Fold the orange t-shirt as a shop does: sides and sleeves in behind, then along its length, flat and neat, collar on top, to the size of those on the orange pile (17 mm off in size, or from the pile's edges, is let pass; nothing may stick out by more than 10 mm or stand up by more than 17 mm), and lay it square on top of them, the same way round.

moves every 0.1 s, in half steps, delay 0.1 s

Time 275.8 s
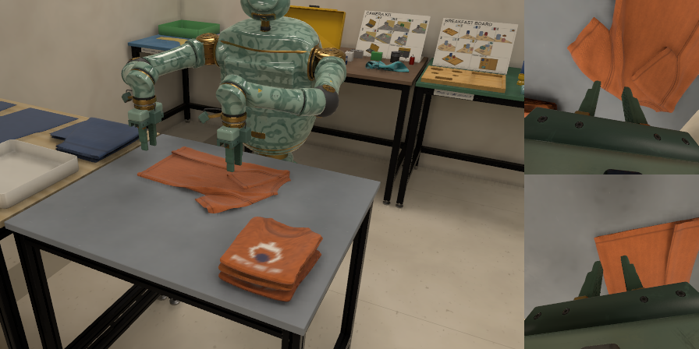C527 R417652583500600500542500591031e398609651 L486650547501600501542499591036e549608578

R500530504e479522497 L502528503e515522479
Re482508498 L501512502e514508484
L500500504498500501500e507496493
hold
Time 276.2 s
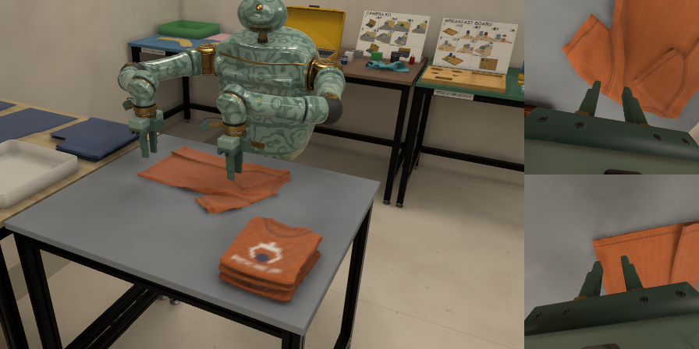C527 R417657583500600500542500591031e393614650 L486655547501600500542499591036e552613574

R502498503 L501496502
R501504502500500500500
hold
R500500500 L495502496
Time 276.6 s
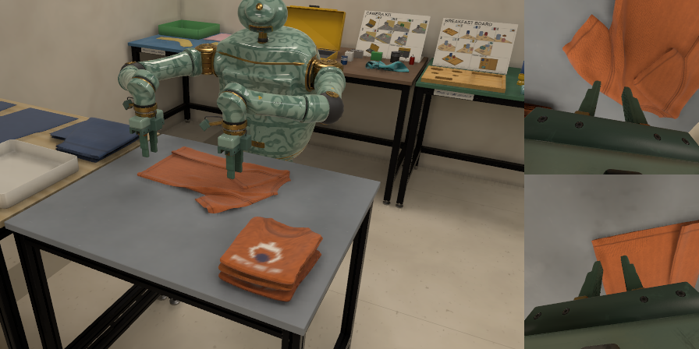C527 R417657583500600500542500591031e393613650 L486654547501600500542500591036e552612574

R496504498 L487504487501500502500
R491510494500502500500 L478510476
R490514492 L472514471
R490514492 L470514469
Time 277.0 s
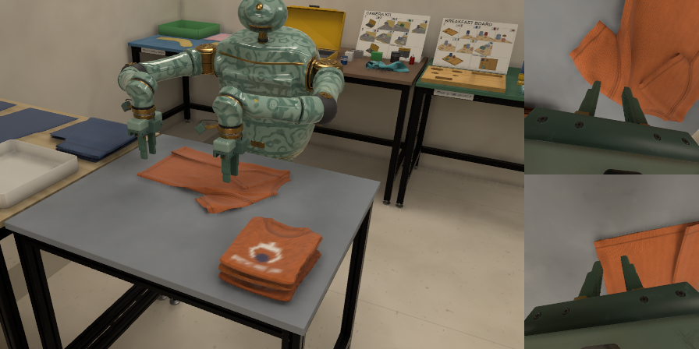C527 R415659582501600500542500591031e394615650 L481656542500600501542499591036e545613575

R488514493 L470514469
R491516494 L473518470
R491518494 L475522473
R494520494 L478522476
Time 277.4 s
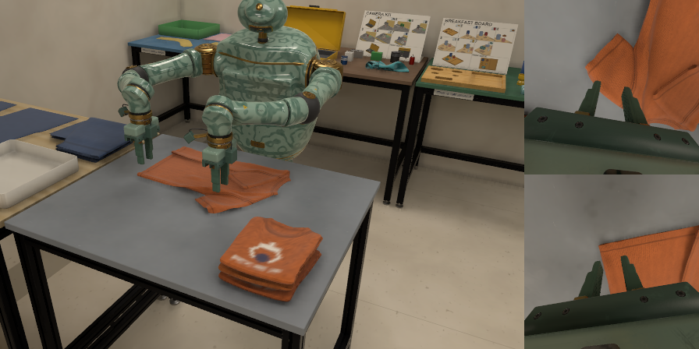C527 R413662580501600500542500591031e394616649 L476660536500600501542499591036e536614577

R495522496 L480524480
R496520498 L485526484
R499520498 L490526488
R500520500 L493524493
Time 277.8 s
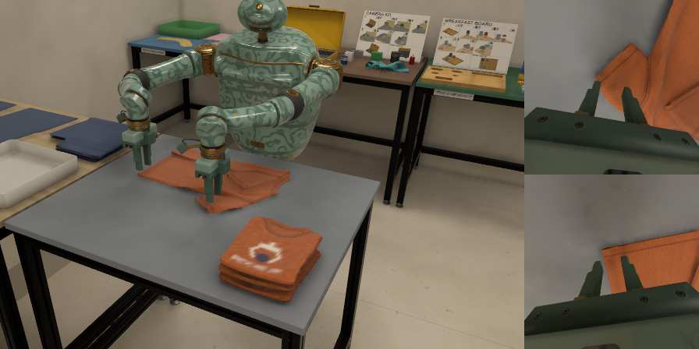C527 R412667579500600500542500591031e395619649 L472666532500600501542499591036e524614582

R500516500 L497520495
R500512500498500501500 L499516498
R501510502 L500510500
R501506502 L500506500
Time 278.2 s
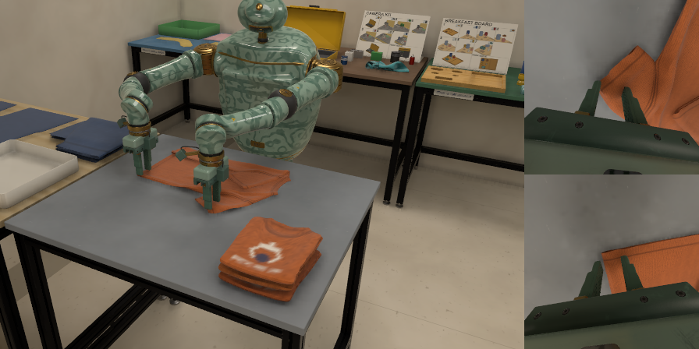C527 R412671579500600500542500591031e395622649 L471670531500600501542500591036e519615585

L501502502500500500497
L501500502
hold
hold
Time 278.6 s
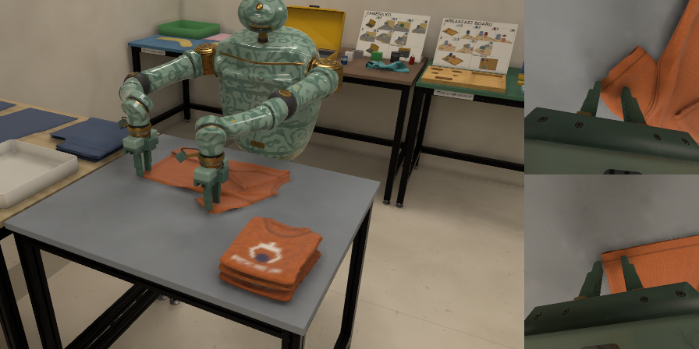C527 R412671579500600500542500591031e395622649 L471671531500600501542499591033e519615586

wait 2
R502500503 L501498502500500500505
R503500508 L504500502
R504500509502498499500 L506502506
R504502509 L506502506498500501496
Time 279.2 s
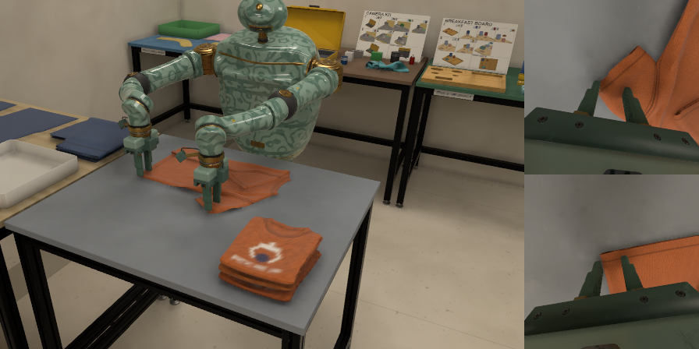C527 R412671580500600500542500591031e395622650 L471671532500600501542499591038e520615585

R502504506
R500504504 L501504502
R501504502500500500497 L499504503
R500506500500500500496 L499506503
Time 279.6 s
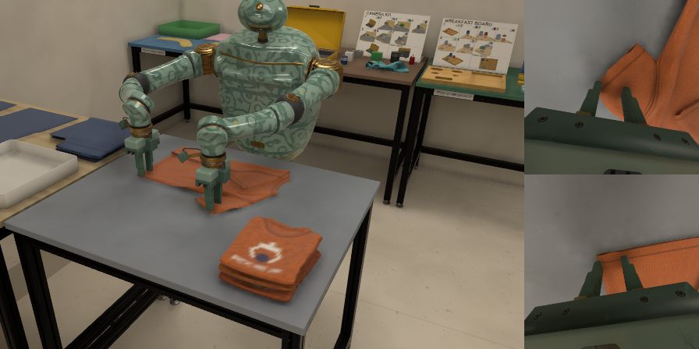C527 R413672581500600500542499591031e394623650 L472672532500600500542500591034e524617583

R500506500 L501506502
R501508502500500500503 L501508502500500500504
R501498502 L501498502
L500498500500500500496
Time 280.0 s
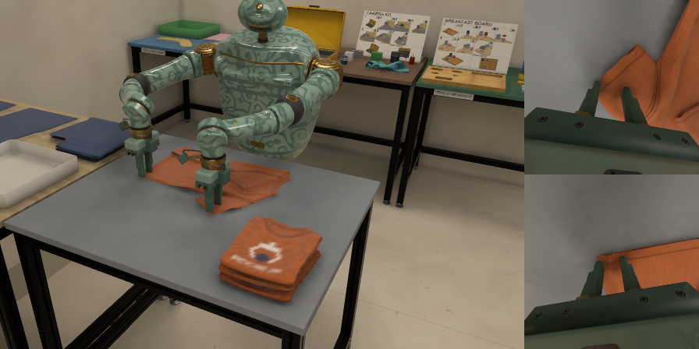C527 R413673581500600500542500591030e395624650 L472673532500600500542500591038e524618583

R500500500
hold
hold
hold
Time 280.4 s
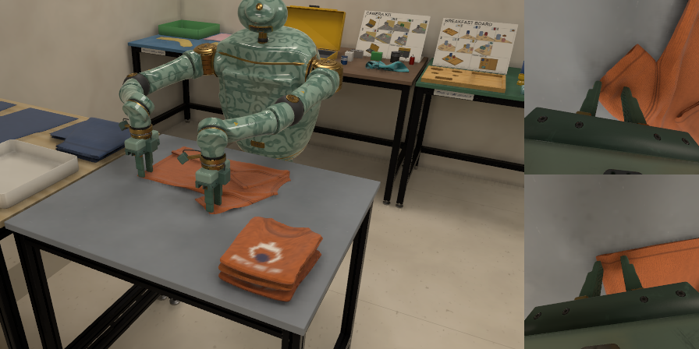C527 R413673581500600500542499591030e395623650 L472673532500600500542500591034e524618583

hold
L500498500500500500504
R501502502 L500500500
L501502502
R500502500 L501504502500500500496
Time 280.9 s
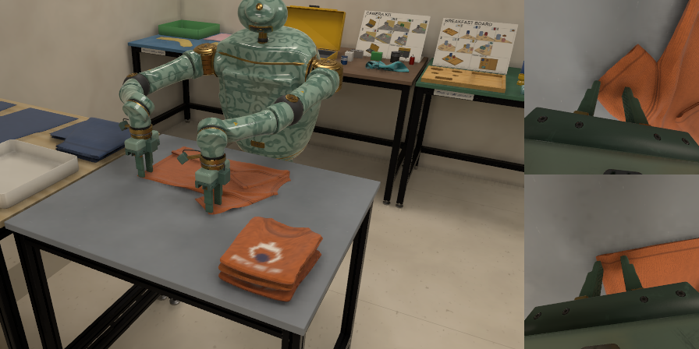C527 R413673581500600500542499591030e395623650 L472673532500600500542500591038e524618583

R500504500
L500504500
R501506502
hold
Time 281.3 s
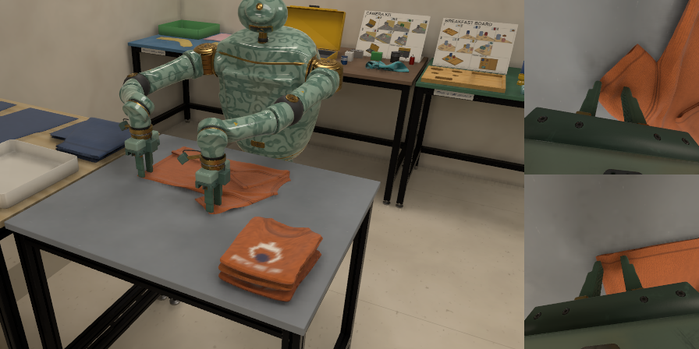C527 R413673581500600500542500591030e395623650 L472673532499600500542500591034e524618583

R500504500500500500496 L500506500500500500496
L500506500500500500494
R501506502500500500494 L503506501502500499490
hold
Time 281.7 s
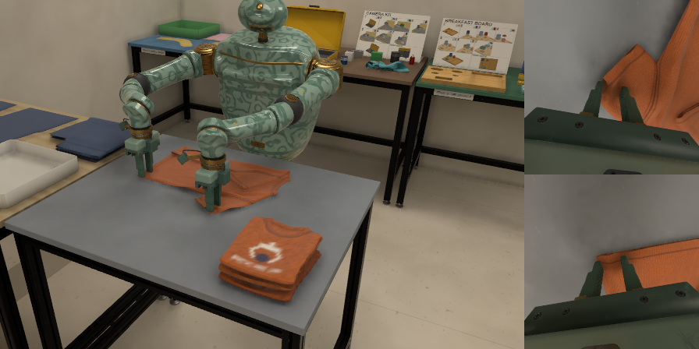C527 R413673581500600500542500591030e395624650 L472673532499600500542501591028e524618583

L500504500500500500509
hold
hold
R500504500
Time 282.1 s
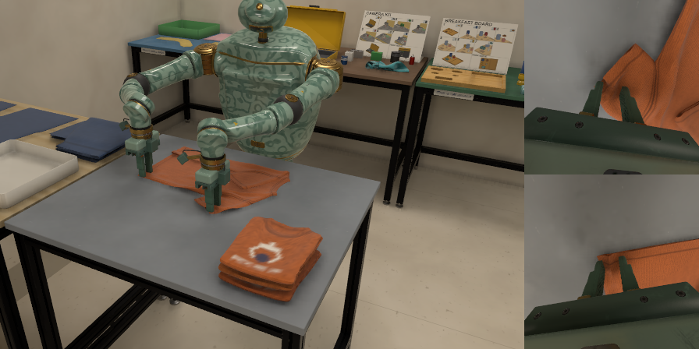C527 R413673581500600500542500591025e395624650 L472673532499600500542500591029e524618583

R500504500500500500497 L503506501500500500495
R500506500500500500496
hold
hold
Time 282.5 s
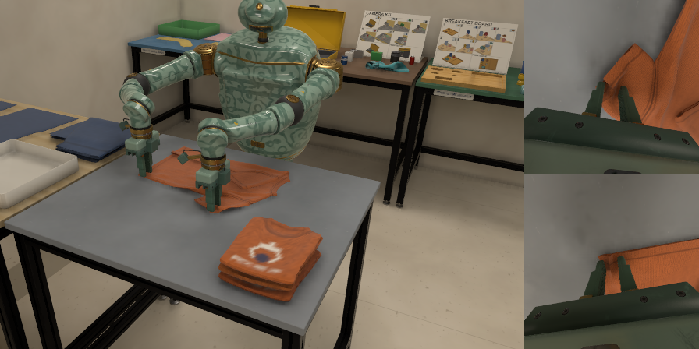C527 R413673581500600500542500591021e395624650 L472673532499600500542501591024e524618583

R500506500500500500497 L500506500501500497494
R500506500500500500495
hold
hold
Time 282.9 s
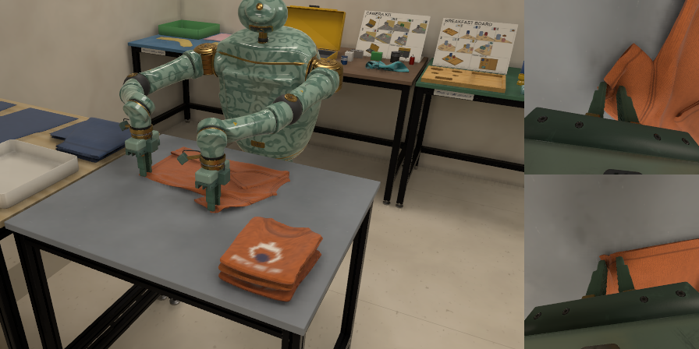C527 R413673581500600500542500591016e395624650 L472673532500600500542500591019e523618583

R500504500500500500497 L501506502500500500495
R500506500500500500495 L501506502500500500492
hold
hold
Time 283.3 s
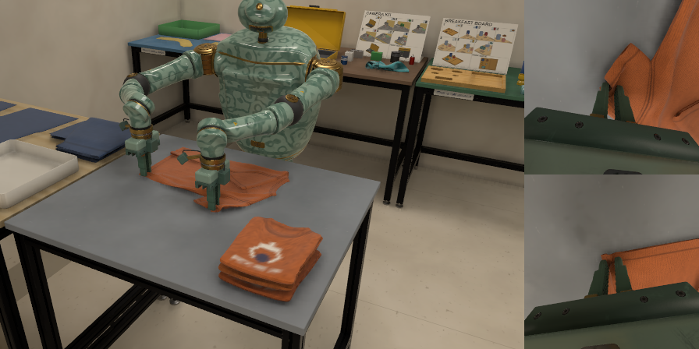C527 R413673581500600500542500591012e395624650 L472673532500600499542501591011e524618583

hold
R500504500500500500497 L502506499502500499497
R500506500500500500497
L500506500500500500500
hold
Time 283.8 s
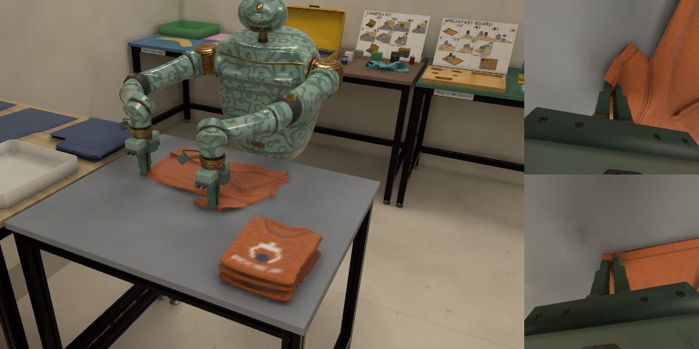C527 R413673581500600500542500591009e395624650 L472673532500600500542500591007e523618584

R500506500500500500497 L500506500500500500497
hold
hold
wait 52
R500504500498500501500 L501498502
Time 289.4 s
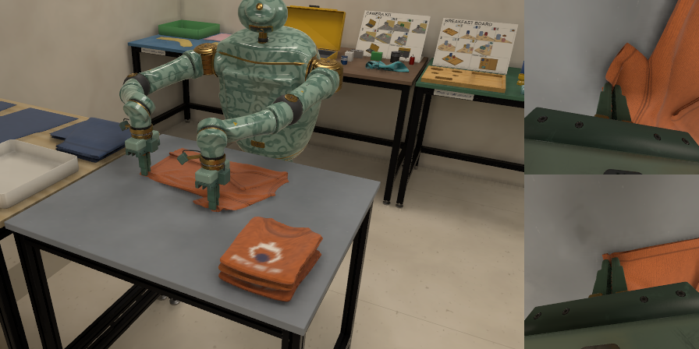C527 R413673581500600500542500591004e395624650 L472673532500600500542500591004e523618583

R500500500497502502500 L501488502498500501500
R499496503497502502500 L503478501497500502490
R499492503497500502500 L502474503497500502500
R501490502495500503500 L502472506497500502500
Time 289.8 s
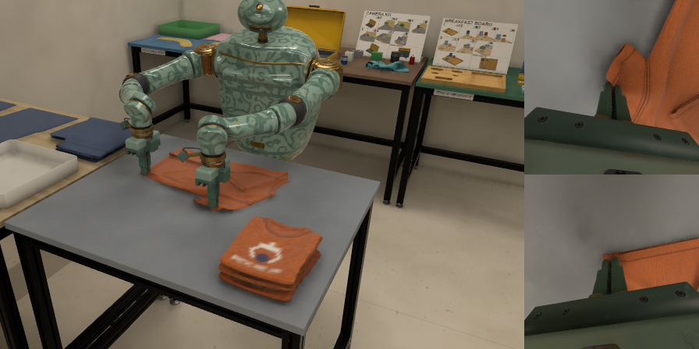C527 R413673581499600498542502591003e394624651 L472671532499600498542502591003e527618581

R501490502492500503500 L502472506497500502500
R502490503492500503500 L504472507497500502500
R502490503495500503500 L507472510495500503500
R503490505495500503500 L506472513495500503500
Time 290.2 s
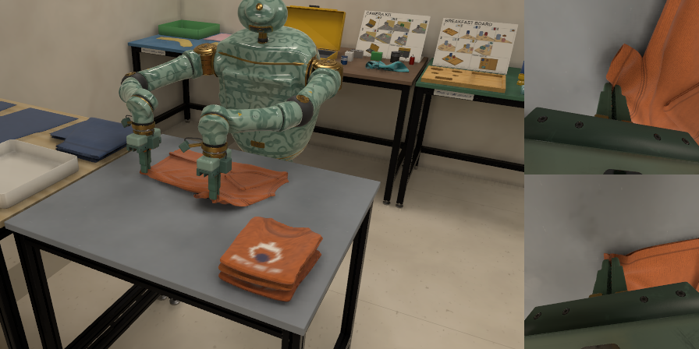C527 R413671581497600493542507590003e392623653 L472665533498600495542505591003e532617579

R503490505492500503500 L507472515495500503500
R502490506492500503500 L506470517495500503500
R503490508492500503500 L509470518494500502500
R504488507492500503500 L511472521494500502500
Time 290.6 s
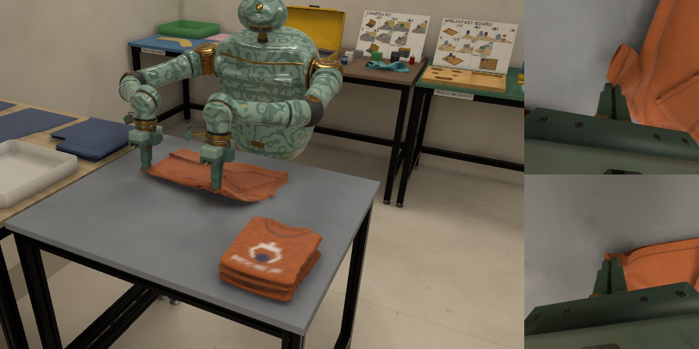C527 R414669582494599488542514590003e390623656 L474657537495599490542512590003e541615576

R503490508492500503500 L511472524495500503500
R504490509492500505500 L512472526495500503500
R504492509492500505500 L514474529494500502500
R504492509491500504500 L515478531494500502500
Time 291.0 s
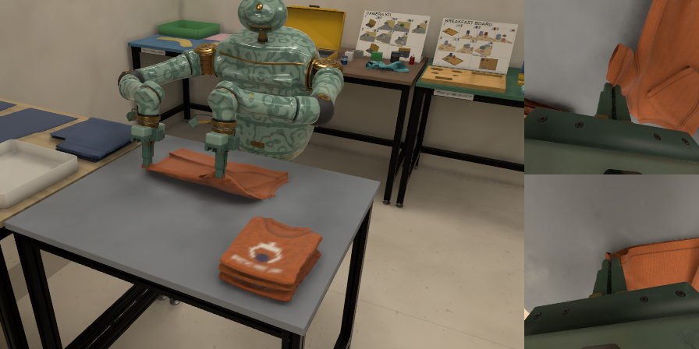C527 R414667583491598482541520589003e388622658 L476652541493599485542516589003e547614574

R505492511491500504500 L515480533493500504500
R506492513491500504500 L516482535493500504500
R505494511491500504500 L517484537495500503500
R505496511491500504500 L518488539494500502500
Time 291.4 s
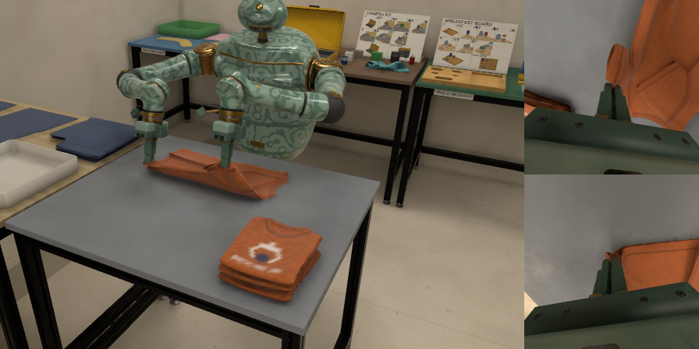C527 R415665586488596475541528587003e386623661 L480648548490597479541523588003e554612573

R506496513491500504500 L518492539492500503500
R506496513492500505500 L517496537493500504500
R505498511492500505500 L517500537495500503500
R505500511491500504500 L517504537494500502500
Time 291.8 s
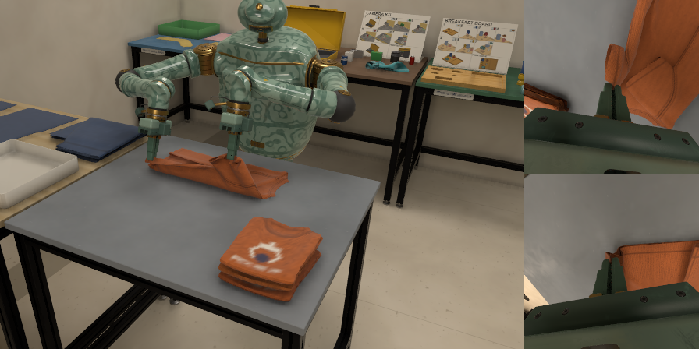C527 R416664588485594468540535585003e384623664 L483646557487596474540529587003e561610573

R506500513491500504500 L515506538492500503500
R505500511491500504500 L517508537493500504500
R505500511491500504500 L516512535493500504500
R505502508491500504500 L515516531492500503500
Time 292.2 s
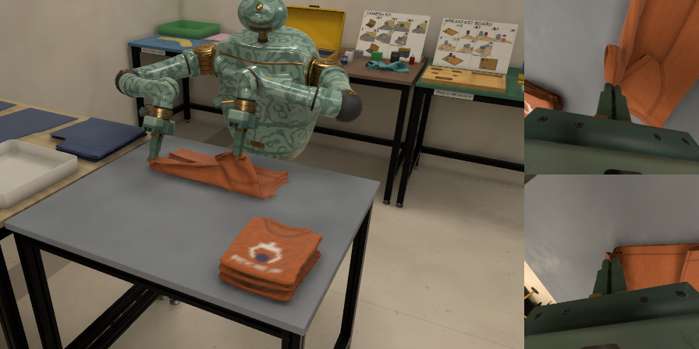C527 R417665590482590461538543582003e383625668 L487647565485594469539535585003e566610573

R505504508492500505500 L512518530494500502500
R504504509493500504500 L513520527494500502500
R503504508492500503500 L514522525494500502500
R503506508491500504500 L510522522495500503500
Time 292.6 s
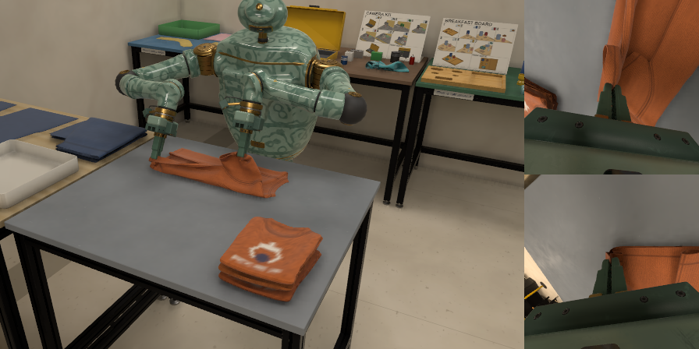C527 R418665592479587456537549579003e382626670 L490652571483592464539540583003e569612573

R503506508491500504500 L507522519495500503500
R503504505492500503500 L508524516492500503500
R503504505493500504500 L507524515492500503500
R500506504493500504500 L506524513495500503500
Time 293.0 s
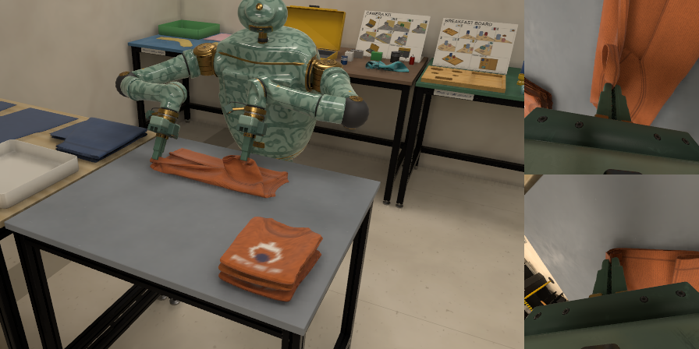C527 R419667593477583450535555575003e382628672 L492657575481589459538545581003e571615574

R500506504494500502500 L505524511495500503500
R502504503494500502500 L503522508495500503500
R501504502495500503500 L503520508494500502500
R501504502495500503500 L503520505
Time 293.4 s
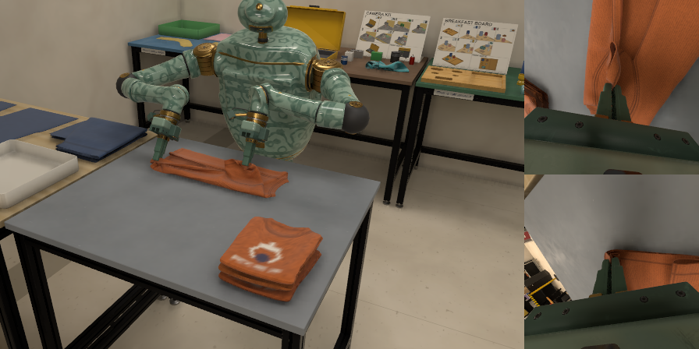C527 R419668594475580446534560573003e381630674 L493662577479587456536549579003e572620574

R501504502494500502500 L502518503497500502500
R501504502494500502500 L502516503497500502500
R501502502495500503500 L501514502497500502500
hold
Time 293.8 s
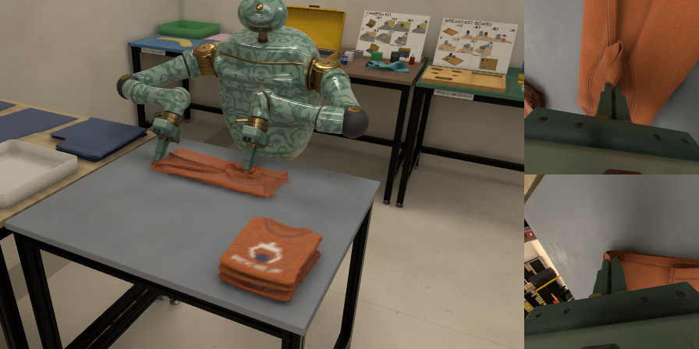C527 R419669594473577442533563570003e381632675 L493667578478585453536552578003e572624575

R500500500 L501502502
hold
L500500500
R501500502 L500500500497500499500
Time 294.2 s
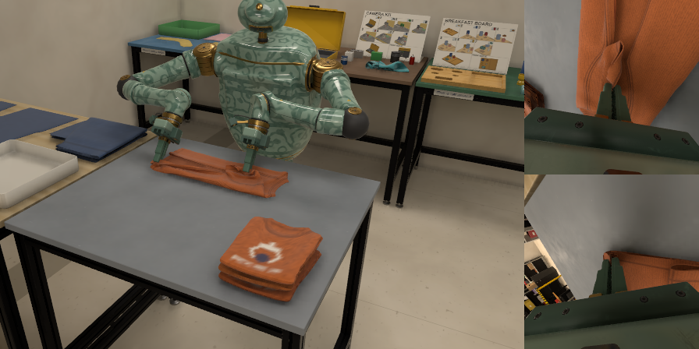C527 R419669594473577442532564570003e382632675 L493668578478585453536552577003e572624575

R503500505498500501500 L500500500494500502500
R503498508494500502500 L501498502492500503500
R503498508492500503500 L501500502491500504500
R504500509492500503500 L499500503491500504500
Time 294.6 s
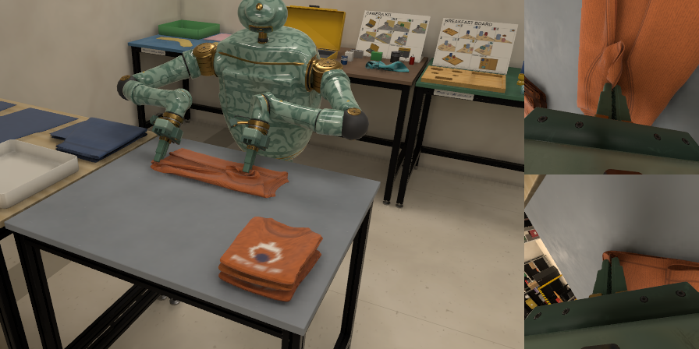C527 R420669595472575440532566568003e381633676 L493668578477583450535555576003e572625575

R504502509492500503500 L500500500491500504500
R503500508493500504500 L500500500491500504500
R503498505
hold
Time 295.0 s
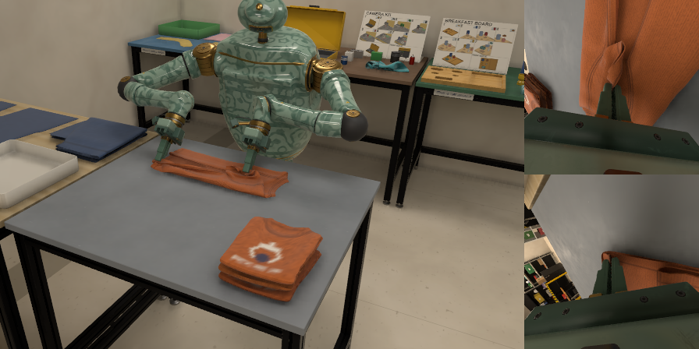C527 R420670597470571436530570564003e381634678 L493668578474579444533561571003e572626575

hold
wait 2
R500498500500500500507 L500498500500500500514
R500496500499498498517 L500496500501500502517
R501492502 L501494502503500501500
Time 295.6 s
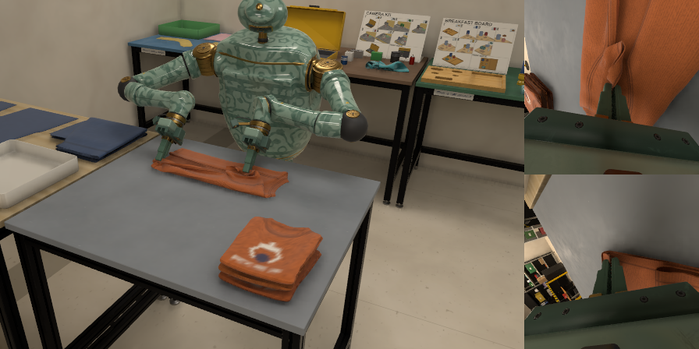C527 R420669597470571436530571564008e381634678 L493668578474579444533562571009e572626575

R501492502502500499507 L501492502503500498507
R500492500506500498500 L501492502505500497500
R501492502508500497503 L501492502506500498503
R502492506508500497500 L503492505508500497500
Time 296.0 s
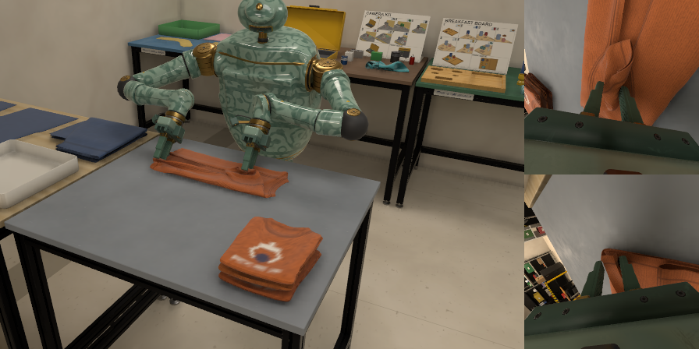C527 R420668597472572437530569566027e381633678 L493667578475580446534559573027e572625575

R504494509509500496500 L504492509509500496500
R506494513509500496500 L505492511509500496500
R506492513509500496500 L505492511511500495500
R506490513511500495500 L505488511511500495500
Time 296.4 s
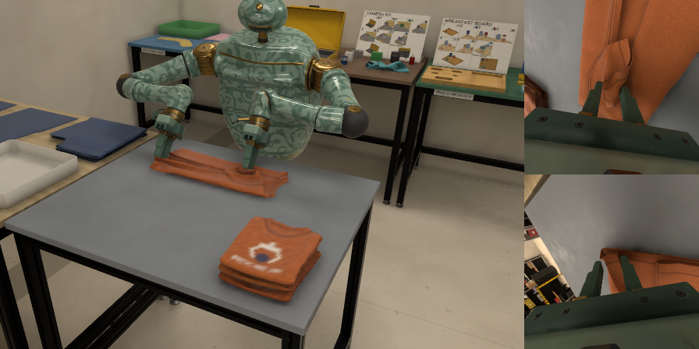C527 R421667599474577442532564570030e381631677 L494666580477584451535554577030e572622575

R507488515513500494500 L504486509511500495500
R507486515513500494500 L505484508510500493500
R508484516513500494500 L505482508513500494500
R507482519513500494500 L504480509513500494500
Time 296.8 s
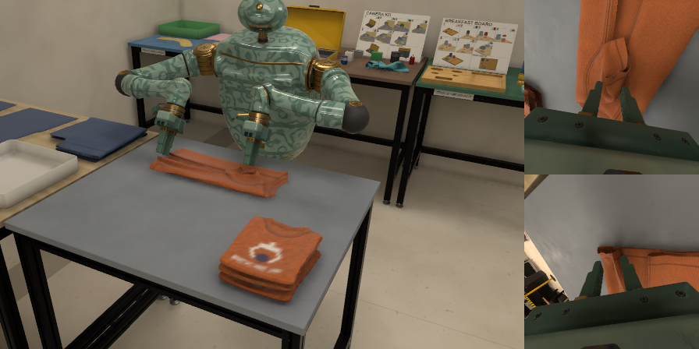C527 R422664601477583449535556575030e380627675 L495663582481589459537546581030e572618574

R507482519513500494500 L504478509513500494500
R509480521513500494500 L504476509515500493500
R509478521514500496500 L504476509515500493500
R506486513509500496500 L502484506
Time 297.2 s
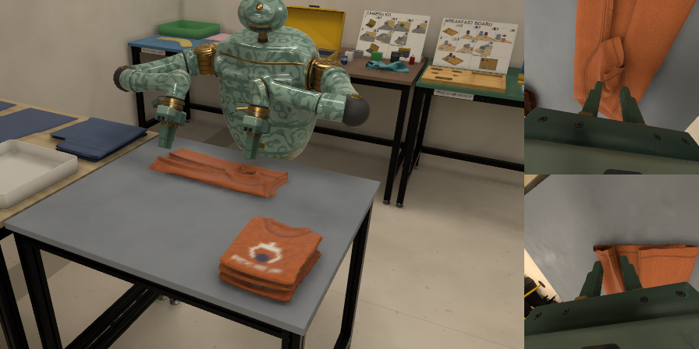C527 R424660606481588457537547580030e379622674 L496658584485594468539535585030e571613574

L502494503
R501500502
hold
L500500500502500499503
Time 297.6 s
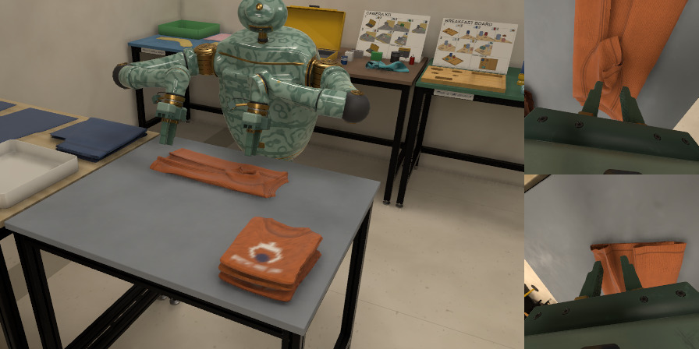C527 R425659607483590461538543582030e379620674 L496656584487595472540531586030e571611574

L496500491503500498500
L491500482504500500495
L490500480506500498500
L491502479505500497493e493512500
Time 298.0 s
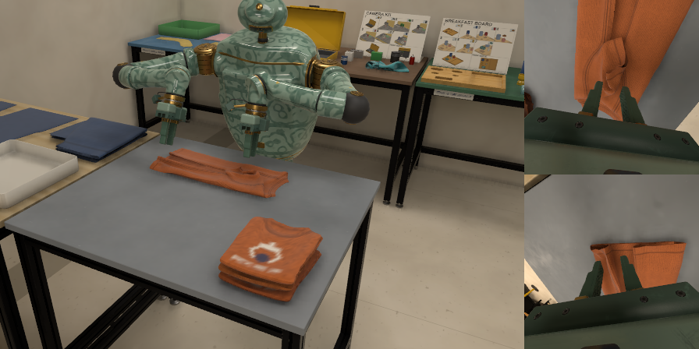C527 R425659607483590461538543582030e379620674 L495656582488596475540528587030e571611574

L491502479505500497500
L491504479506500498497
L490504480506500498500
L490504480505500497500
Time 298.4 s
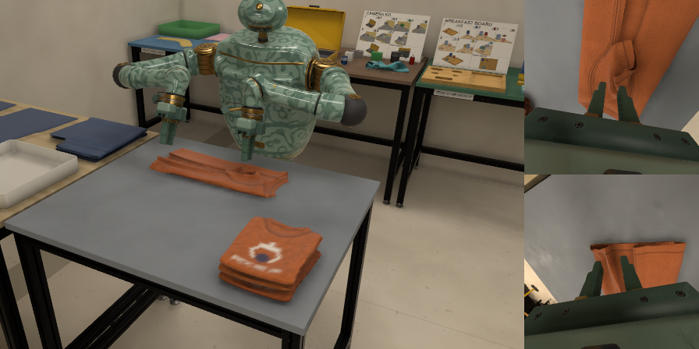C527 R425659607483590461538543582030e379620674 L493657577490597479541523588020e569613574

L491506482505500497500
L492506484506500498496
L492506484506500498500
L493508485505500497500
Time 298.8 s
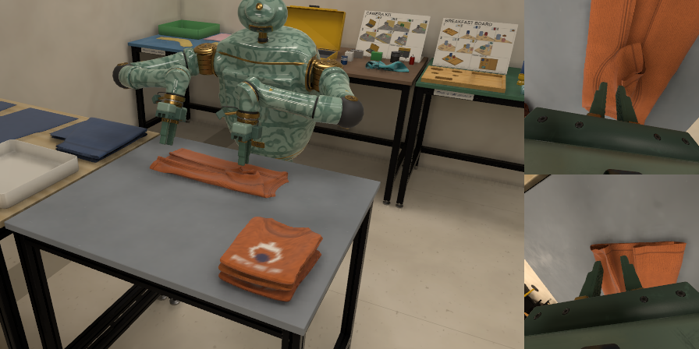C527 R425659607483590461538543582030e379620674 L491659573492598484541518589016e567615573

L493508485505500497500
L494510487503500498497
L494514487502500499507
L494516487
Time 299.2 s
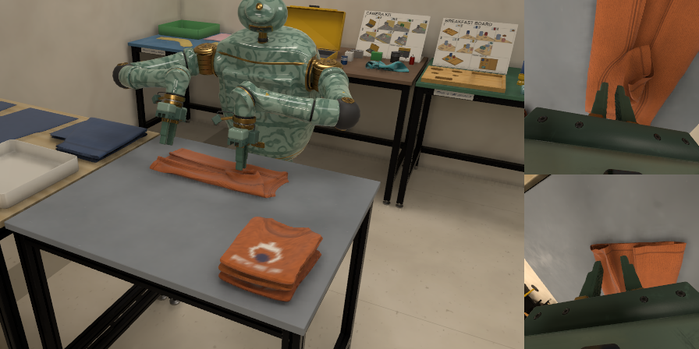C527 R425659607483590461538543582030e379620674 L489661570495599488542513590013e564616573

L493520490
L495520492
L495518492
L497516495500500500503
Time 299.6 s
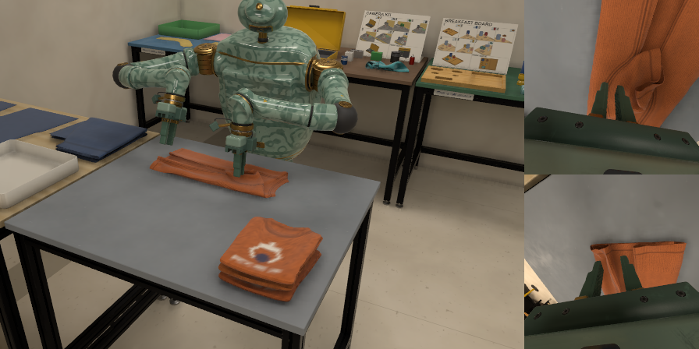C527 R425659607483590461538543582030e379620674 L488666567495599488542513590013e563619574

L500512500
L502508506498500501495
L505506511
L508506516
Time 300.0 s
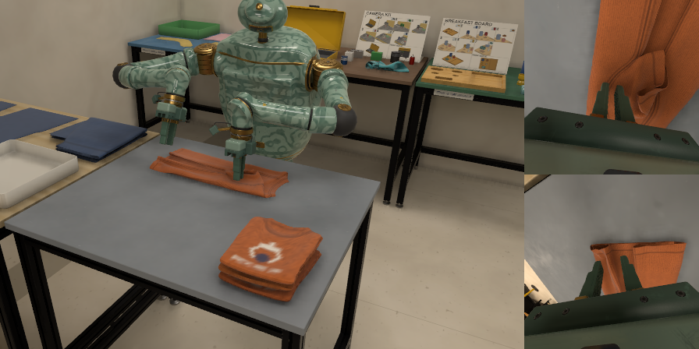C527 R425659607483590461538543582030e379620674 L488668567494599488542514590011e563621574

L509504518
L509502521
L509500521
L510498520
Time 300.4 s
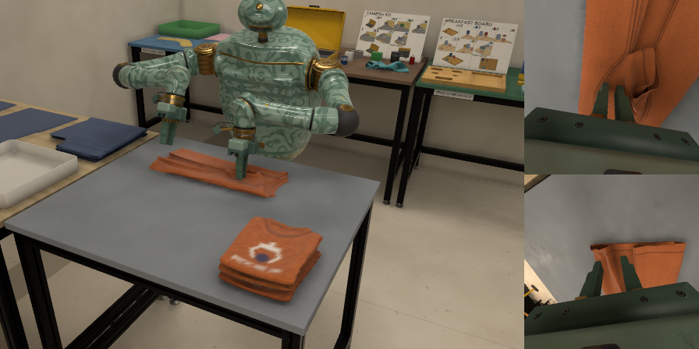C527 R425659607483590461538543582030e379620674 L489669571494599487542514590011e565622574

L510498520
L510500522
L511500524
L511500521
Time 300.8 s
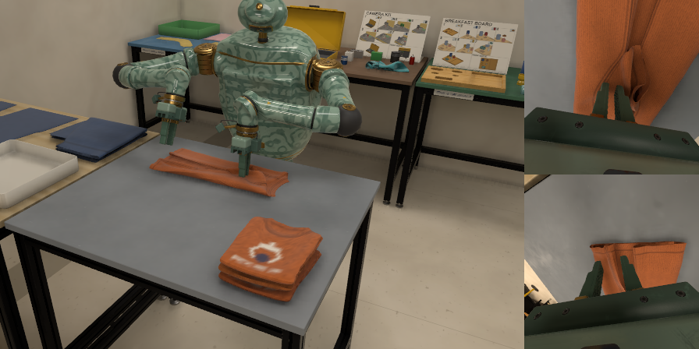C527 R425659607483590461538543582030e379620674 L492670576494599487542514590011e567621574

L511500521
L511498521
L510498520e506504501
L509500518
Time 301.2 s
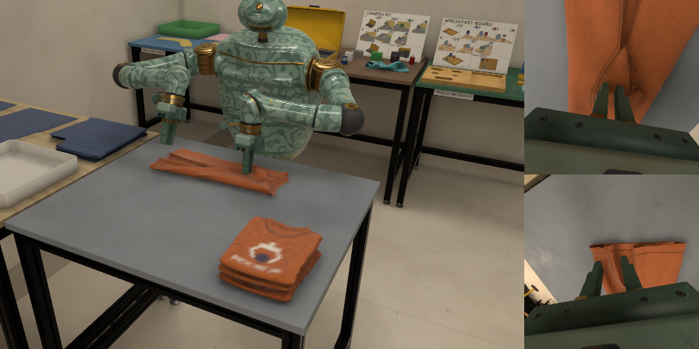C527 R425659607483590461538543582030e379620674 L494669580494599487542514590011e568620574

L508500516
L507500515
L507500515
L506500513
